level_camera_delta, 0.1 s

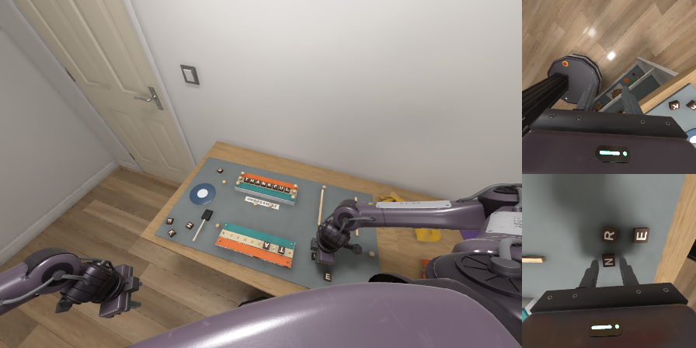R 218 728 206, 0 100 0, -20 0 -98, 38. L -384 666 71, -1 100 -1, -35 1 94, 47. Base. Head -14 50. Camera 1577, 0 77 64, 100 0 0

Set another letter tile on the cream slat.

R499507501 L500500500 B500500500
